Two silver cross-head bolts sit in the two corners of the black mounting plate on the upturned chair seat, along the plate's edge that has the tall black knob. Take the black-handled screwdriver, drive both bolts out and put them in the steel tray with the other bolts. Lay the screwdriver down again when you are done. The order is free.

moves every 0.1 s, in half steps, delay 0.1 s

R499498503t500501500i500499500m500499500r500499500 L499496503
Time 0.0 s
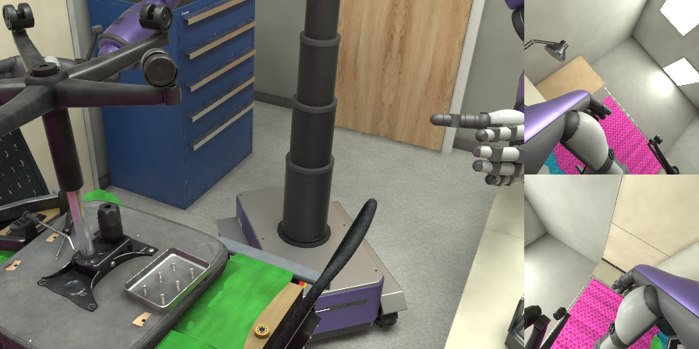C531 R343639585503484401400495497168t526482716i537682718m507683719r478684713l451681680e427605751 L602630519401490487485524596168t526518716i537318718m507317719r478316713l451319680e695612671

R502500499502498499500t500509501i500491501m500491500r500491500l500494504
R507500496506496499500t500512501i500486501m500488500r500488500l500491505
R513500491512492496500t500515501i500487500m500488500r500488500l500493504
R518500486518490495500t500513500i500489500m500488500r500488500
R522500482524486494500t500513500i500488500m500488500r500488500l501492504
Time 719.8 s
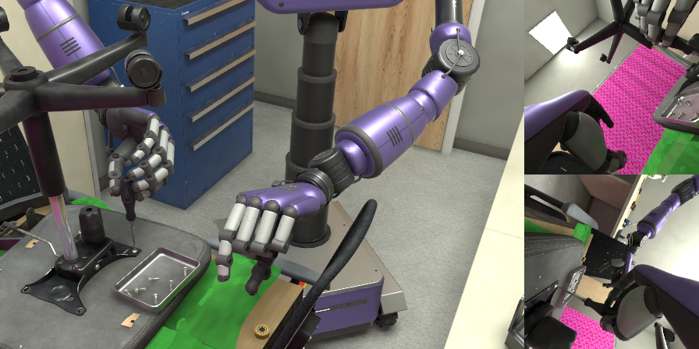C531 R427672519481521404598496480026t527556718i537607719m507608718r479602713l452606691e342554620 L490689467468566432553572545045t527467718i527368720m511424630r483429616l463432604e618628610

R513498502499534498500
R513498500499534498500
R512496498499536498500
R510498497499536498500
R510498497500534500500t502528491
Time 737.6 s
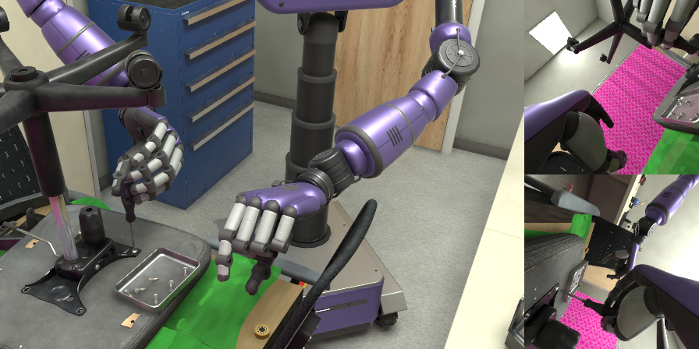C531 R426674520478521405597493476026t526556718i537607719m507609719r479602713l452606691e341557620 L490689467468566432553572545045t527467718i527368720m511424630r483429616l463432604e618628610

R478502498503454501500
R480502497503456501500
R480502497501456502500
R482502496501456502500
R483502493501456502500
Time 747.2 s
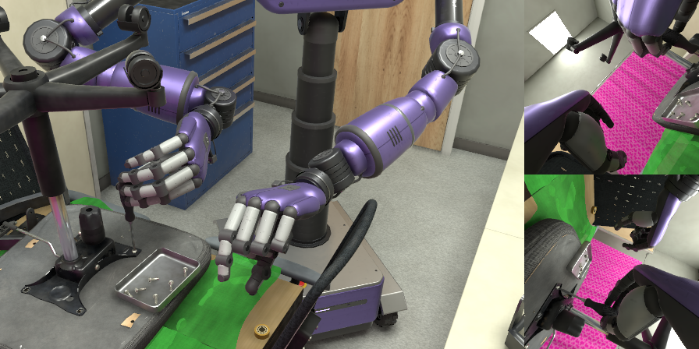C531 R427674519415521452548494412026t527556718i537607719m507609719r479602713l452606691e360625615 L490689467468566432553572545045t527467718i527368720m511424630r483429616l463432604e618628610

hold
R496502505500488500500
R493504508500474500500
R489504513500464500500
R487504514500458500500
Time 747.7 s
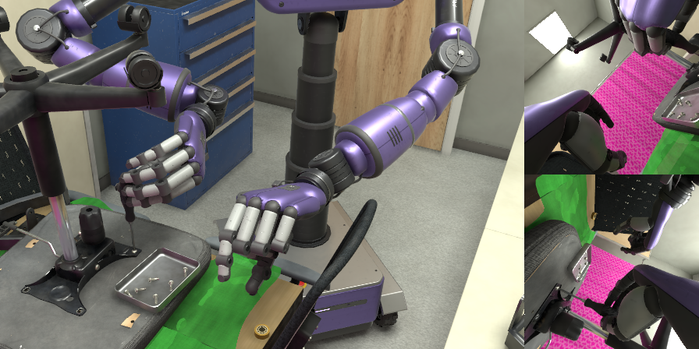C531 R427674519423521439561494421026t526556718i537607719m507609719r479602713l452606691e353612618 L490689468468566432553572545045t527467718i527368720m511424630r483429616l463432604e618628610

R486502512500454500500
R485502510502454499500
R485502510502454499500
R482502509502452499500
R481502508503452501500
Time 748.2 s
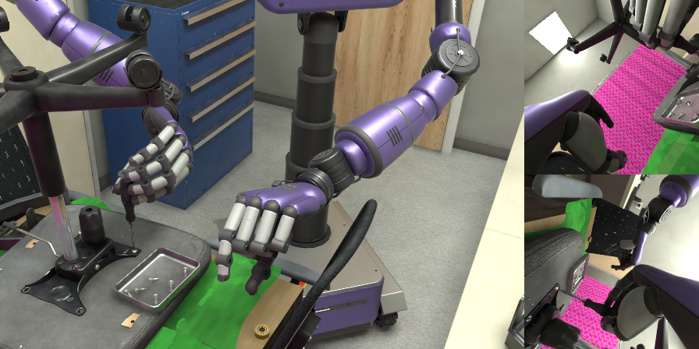C531 R427674520457520412589493455026t526556718i537607719m507609719r479602713l452606691e341574621 L490689467468566432553572545045t527467718i527368720m511424630r483429616l463432604e618628610

R480502506503450501500
R480502504503450501500
R476502502503452501500
R478502501503454501500
R480502497501454502500e506478490
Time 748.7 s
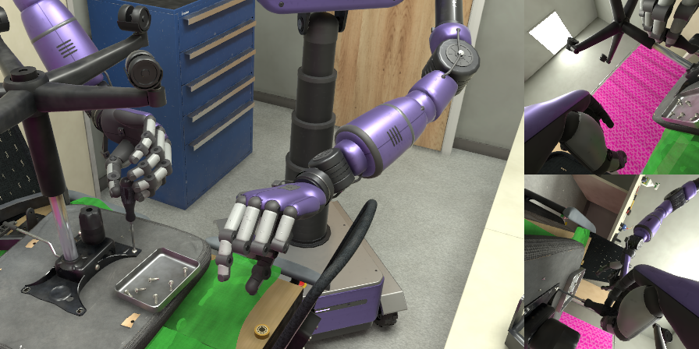C531 R425674520503521402600493502026t526556718i537607719m507609719r479602713l452606691e342549621 L490689468468566432553572545045t527467718i527368720m511424630r483429616l463432604e618629610

R482502496501454502500e506494486
R482502496501456502500
R484502495501460502500
R487502493501464502500
R490500494501476502500
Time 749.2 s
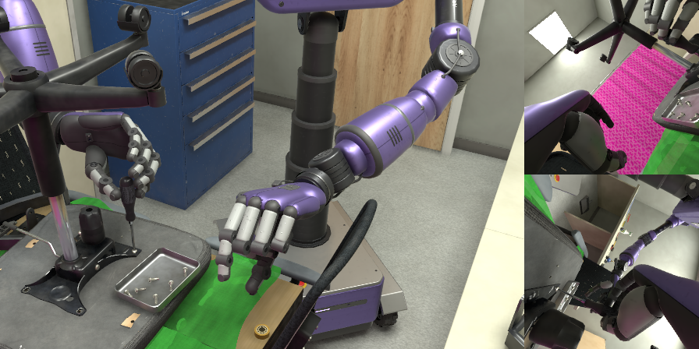C531 R424674520544521413590493543026t526556718i537607719m507609719r479602713l452606691e343549618 L490689468468566432553572545045t527467718i527368720m511424630r483429616l463432604e618628611

R495492498501492502500
R502486504499506503500
R506484506499516503500
R508490507500526500500
R511494508499538498500
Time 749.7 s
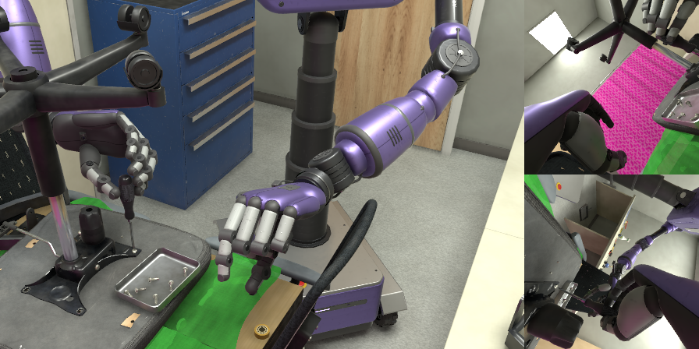C531 R424671519539522410592494538026t527556718i537607719m507609719r479602713l452606691e344545618 L490689467468566432553572545045t527467718i527368720m511424630r483429616l463432604e618628611

R515498510499546498500
R517496511500550500500
R517496511500548500500
R518498508499546498500
R519498506499546498500
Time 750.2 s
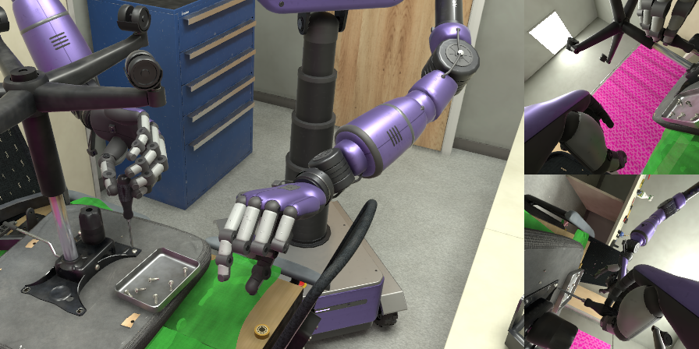C531 R425671519493521403599494492026t527556718i537607719m507609719r479602713l452606691e342548621 L490689467468566432553572545045t527467718i527368720m511424630r483429616l463432604e618628611

R518498504499546498500
R519496501499544498500
R516498500499544498500
R515496499497542499500
R515496499497542499500
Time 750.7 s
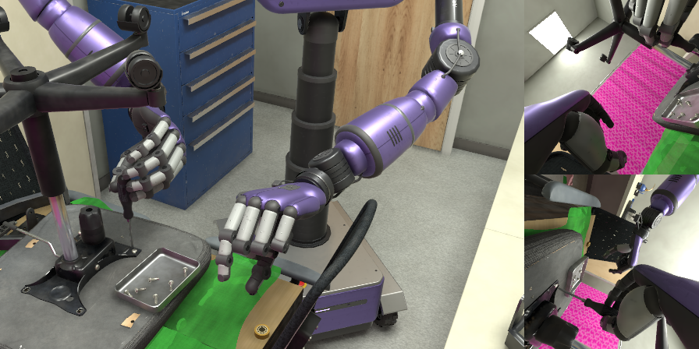C531 R426672519451522415586495449026t527556718i537607719m507609719r479602713l452606691e342575621 L490689467468566432553572545045t527467718i527368720m511424630r483429616l463432604e618628611

R514496497497542499500
R513498495497540499500
R511498492497540499500
R511496492497540499500
R510500493498538501500
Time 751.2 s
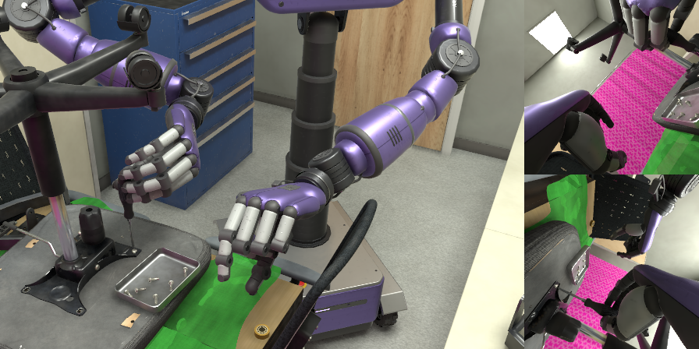C531 R426672519422522441559494420026t527556718i537607719m507609719r479602713l452606691e352612618 L490689467468566432553572545045t527467718i527368720m511424630r483429616l463432604e618628611

R509502495498530501500
R504502498496516500500
R501502502
hold
hold
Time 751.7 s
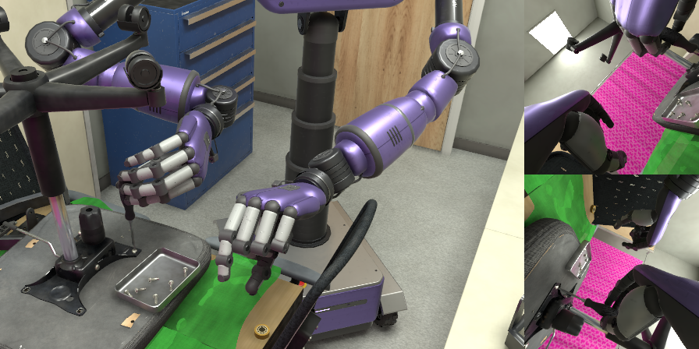C531 R427673519414521453547494412026t527556718i537607719m507609719r479602713l452606691e361626616 L490689467468566432553572545045t527467718i527368720m511424630r483429616l463432604e618628611

R499496503500498500500
R499496503
hold
hold
hold
R500500500
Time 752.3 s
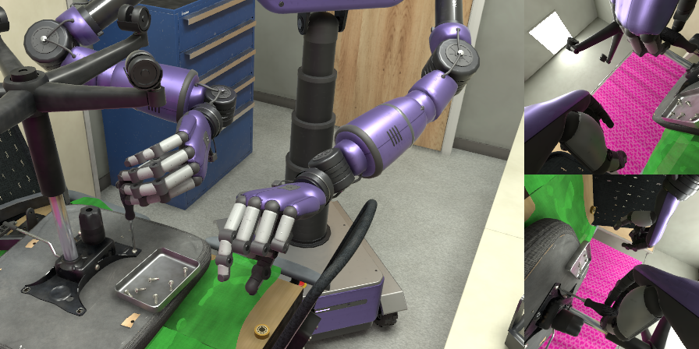C531 R427673519415521452548494412026t527556718i537607719m507609719r479602713l452606691e360625616 L490689467468566432553572545045t527467718i527368720m511424630r483429616l463432604e618628611

hold
hold
hold
R499502503
R499504503
R499504503
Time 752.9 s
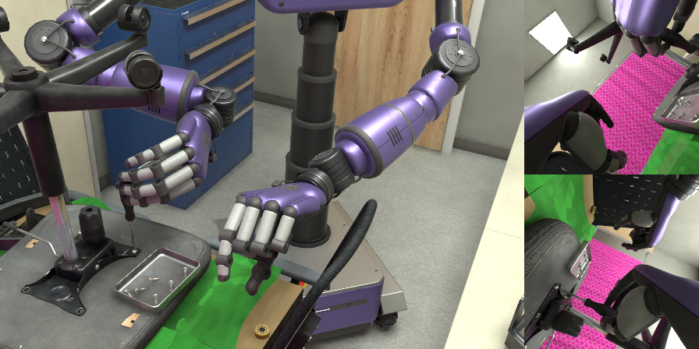C531 R427673519415521452548494412026t527556718i537607719m507609719r479602713l452606691e361626616 L490689467468566432553572545045t527467718i527368720m511424630r483429616l463432604e618628611

hold
hold
R499500503500498500500
R497502506500488500500
R494504510500476500500
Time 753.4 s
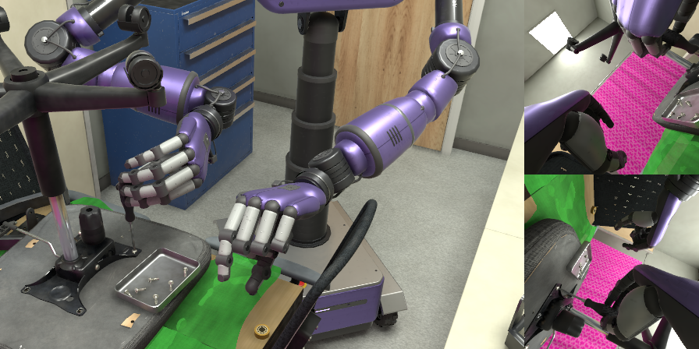C531 R427674519416521451549494413026t526556718i537607719m507609719r479602713l452606691e359624617 L490689467468566432553572545045t527467718i527368720m511424630r483429616l463432604e618628611

R490504512500464500500
R488504511500458500500
R485504510500456500500
R485502510502456499500
R485502510502456499500
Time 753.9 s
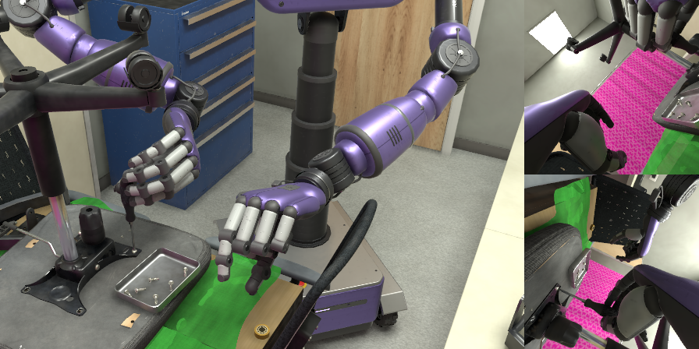C531 R427674519438520424576493435026t526556718i537607719m507609719r479602713l452606691e344591621 L490689467468566432553572545045t527467718i527368720m511424630r483429616l463432604e618628611

R481502508502454499500
R480502506502450499500
R480502504503450501500
R480502504503452501500
R479502502503454501500
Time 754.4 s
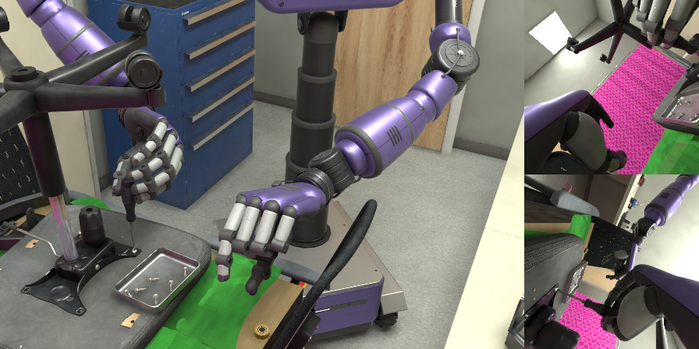C531 R427674520479520404597493477026t525556718i537607719m507609719r479602713l452606691e341557621 L490689467468566432553572545045t527467718i527368720m511424630r483429616l463432604e618628611

R478502501501454502500t505528491i498483495
R478502498501454502500
R479502495501456502500e508490485
R483502493501456502500e504508486
R485502492501458502500
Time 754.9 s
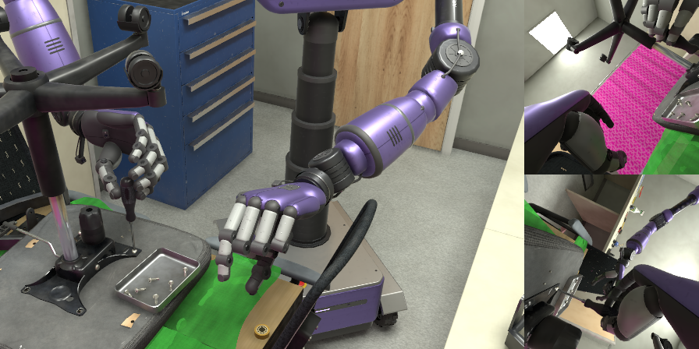C531 R425674520524521405597493523026t525556718i536607719m507609719r479602713l452606691e344547618 L490689468468566432553572545045t527467718i527368720m511424630r483429616l463432604e618629610

R485502492501464502500
R488500495501472502500
R495492498
R500486500498502501500
R505486504498514501500
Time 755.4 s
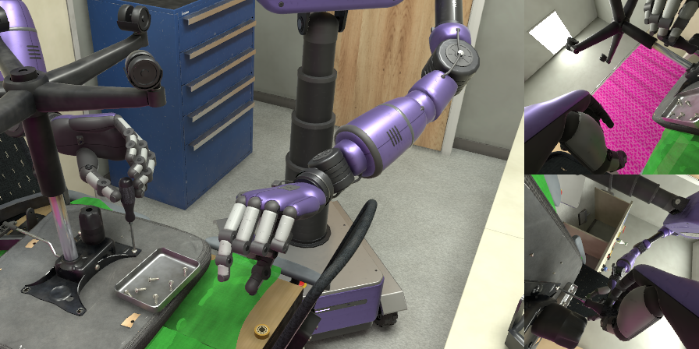C531 R424673519548522415587493548026t526556718i536607720m507609719r479602713l452606691e344548617 L490689467469566432553572545045t527467718i527368720m511424630r483429616l463432604e618629611

R508488507500524500500
R511492508499538498500
R514496509497546499500
R516498512498548501500
R517496511500548500500
